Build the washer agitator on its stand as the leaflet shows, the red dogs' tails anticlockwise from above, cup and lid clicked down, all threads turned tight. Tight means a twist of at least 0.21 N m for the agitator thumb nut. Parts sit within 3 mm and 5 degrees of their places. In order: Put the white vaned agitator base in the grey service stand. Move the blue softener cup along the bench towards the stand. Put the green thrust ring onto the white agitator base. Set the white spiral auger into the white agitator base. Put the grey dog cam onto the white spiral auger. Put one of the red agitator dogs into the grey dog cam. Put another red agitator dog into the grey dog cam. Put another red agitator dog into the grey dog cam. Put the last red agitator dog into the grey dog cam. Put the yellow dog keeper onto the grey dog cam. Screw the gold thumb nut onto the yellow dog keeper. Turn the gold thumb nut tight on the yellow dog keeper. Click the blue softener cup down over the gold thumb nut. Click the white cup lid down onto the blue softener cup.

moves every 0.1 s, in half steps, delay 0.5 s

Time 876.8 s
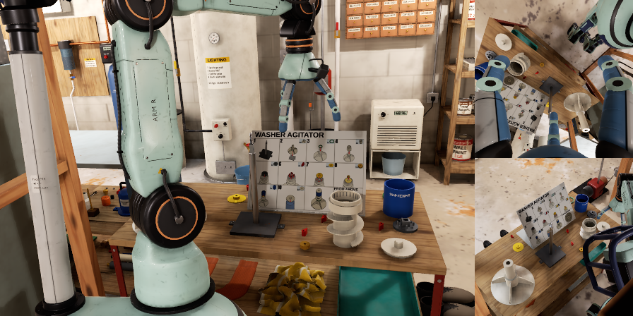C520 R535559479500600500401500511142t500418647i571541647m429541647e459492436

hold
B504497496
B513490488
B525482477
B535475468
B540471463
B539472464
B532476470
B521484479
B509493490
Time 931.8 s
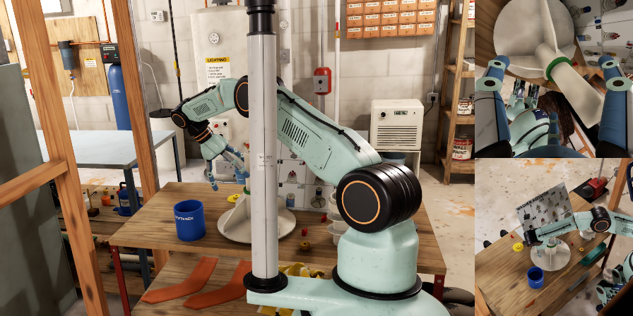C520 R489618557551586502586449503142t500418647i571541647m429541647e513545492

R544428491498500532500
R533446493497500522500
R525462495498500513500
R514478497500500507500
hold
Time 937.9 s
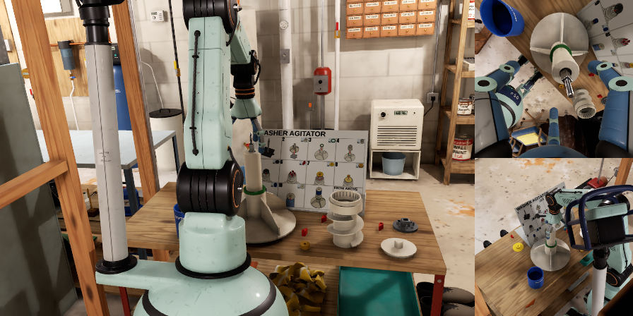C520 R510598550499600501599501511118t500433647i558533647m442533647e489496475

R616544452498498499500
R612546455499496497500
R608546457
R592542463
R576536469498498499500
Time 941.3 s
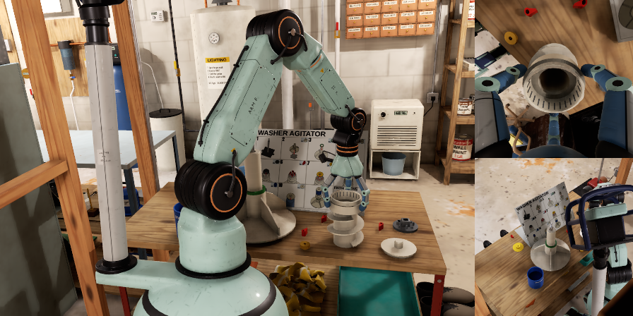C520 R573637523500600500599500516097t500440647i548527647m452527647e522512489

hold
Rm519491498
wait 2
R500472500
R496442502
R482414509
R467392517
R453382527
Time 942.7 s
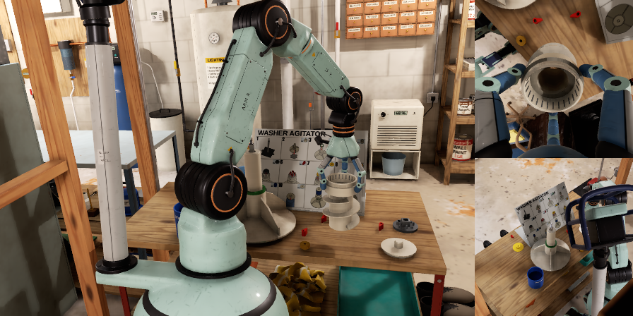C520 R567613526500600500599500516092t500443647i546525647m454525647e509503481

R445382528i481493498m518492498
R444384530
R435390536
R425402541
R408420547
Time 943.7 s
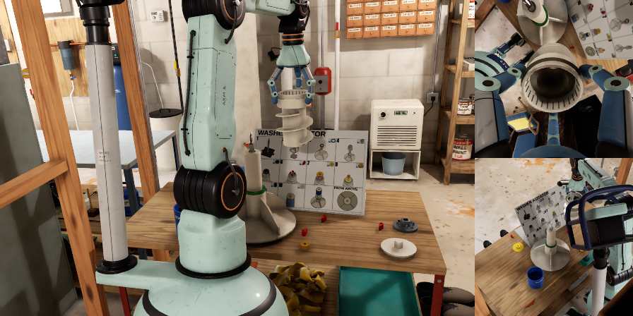C520 R534555543501600500599499516092t500443647i546525647m454525647e489495468

R462524520
R481538511
R494550506
R500558500
R500550500
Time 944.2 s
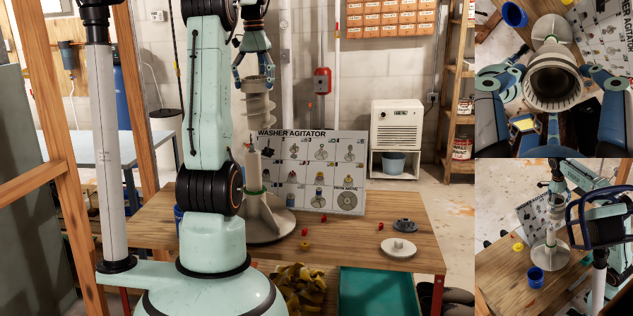C520 R510549556501600500599499516092t500443647i546525647m454525647e488495472

R500532500i481493498m519493498
R500514500
hold
hold
hold
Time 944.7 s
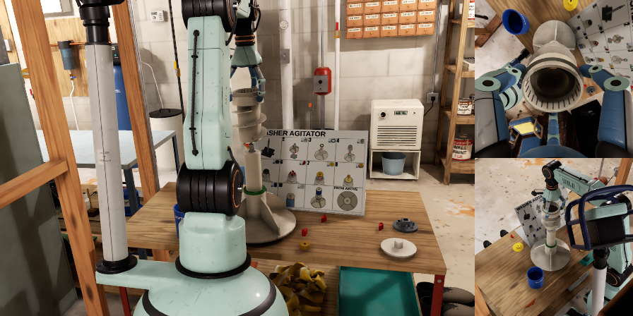C520 R506562558500600500599500516092t500443647i546525647m454525647e488496473

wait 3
R501500498
R505502496
R507504497
R504506498
R501508498
R501508498
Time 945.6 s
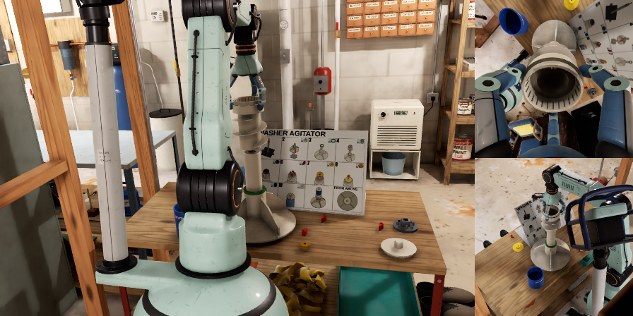C520 R506566558500600500599500516092t500443647i546525647m454525647e488496473

R500508500i481494498
R500508500
R500508500
R500508500
R500508500
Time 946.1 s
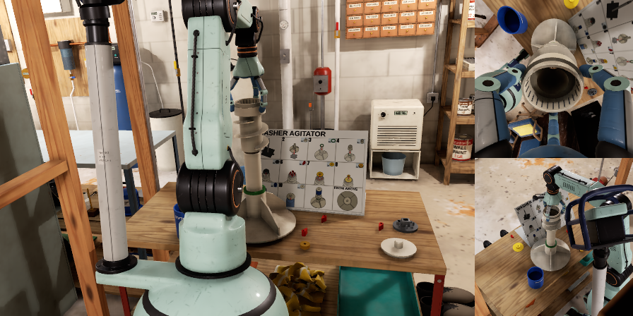C520 R507568558500600500599500516092t500443647i546525647m454525647e488496473

R500508500
R500506500
hold
hold
hold
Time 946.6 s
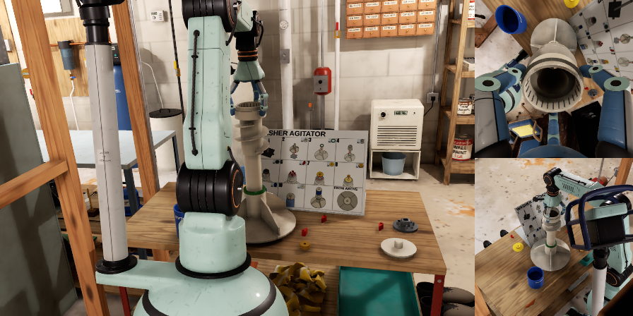C520 R507571558500600500599500516092t500443647i546526647m454525647e488496473

R500522500
R500546500
R500560500
R500566500
R500568500
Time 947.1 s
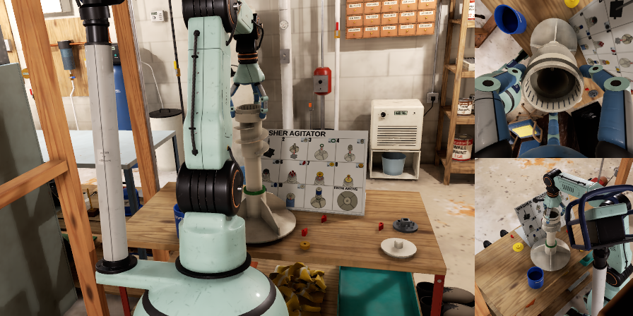C520 R507572558500600500599500516092t500443647i546526647m454525647e488496474

R500564500m520493497
R500556500
R501546498
R501532498
R500520500
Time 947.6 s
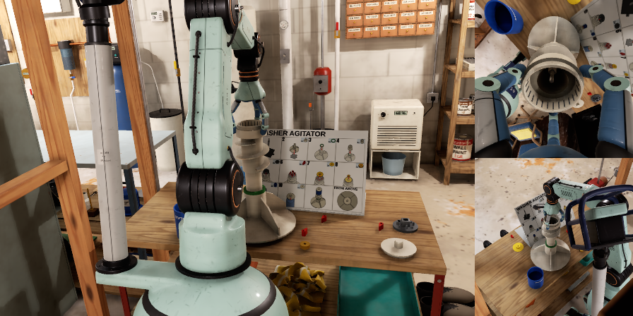C520 R507589558499600500599501516092t500443647i546526647m454525647e489497478

R500514500
R500512500
hold
hold
R500498500
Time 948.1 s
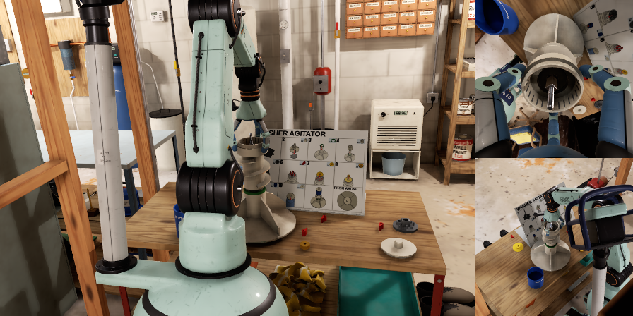C520 R507601558499600500599501516092t500443647i546526647m454526647e490499482

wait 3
R500502500t500507500i484494498m517494498
Rt500503500i493498500m507498500
Rt500499500i501500500m499500500
Rt500497500i502501500m498501500
Rt500495500i504502500m496502500
Rt500495500i506504500m495504500
Rt500499500i504503500
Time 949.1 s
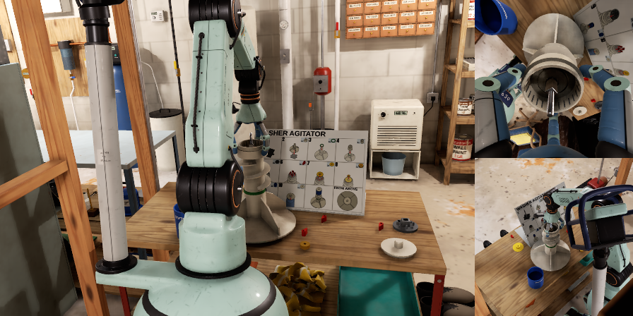C520 R507602558500600500599500516095t500442647i547526647m452526647e490499482

hold
R500498500
R500480500
R500458500
R500440500
R500434500
R500440500
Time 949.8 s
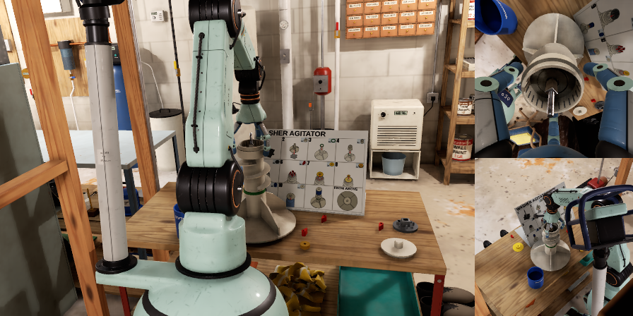C520 R507602558500600500599500516105t500439647i552530647m447530647e490499482

R500456500
R500476500
hold
hold
hold
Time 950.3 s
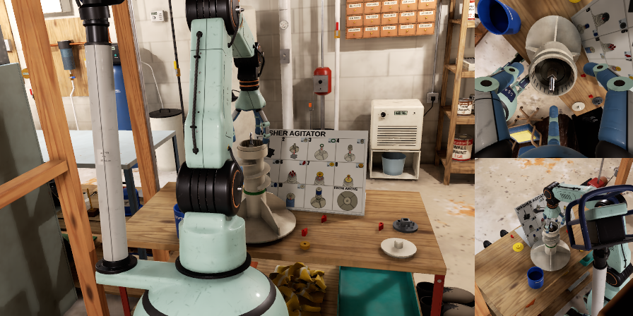C520 R507588558500600501599500516105t500439647i552530647m447530647e489497476

hold
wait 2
R523504491t500511500i492496500m508495500
R548508482500498500500t500513500i490495500m511494500
R578516470500494500500t500511499i490495500m511494500
R599526463500492500500i490494498m511494498
